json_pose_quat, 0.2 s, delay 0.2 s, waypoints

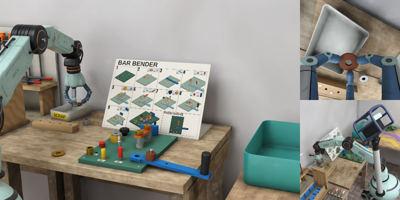R 635 110 48, 8 0 -100, -12 -99 -1, 40, tips 0 -31 134, 23 13 132, -22 13 132. Base. Camera -929 -970 570, 88 41 -26, 42 -91 -2
{"arm": {"position": [0.635, 0.110, 0.048], "rotation": [0.004, -0.998, 0.059, -0.038], "gripper": 0.040, "thumb": [0.000, -0.031, 0.134], "index": [0.023, 0.013, 0.132], "middle": [-0.022, 0.013, 0.132]}, "base": [0.000, 0.000, 0.000]}

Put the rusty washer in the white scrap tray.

{"arm": {"position": [0.660, 0.139, 0.043], "rotation": [0.007, -0.997, 0.069, -0.043], "gripper": 0.025, "thumb": [0.000, -0.022, 0.130], "index": [0.011, 0.007, 0.126], "middle": [-0.011, 0.006, 0.125]}}
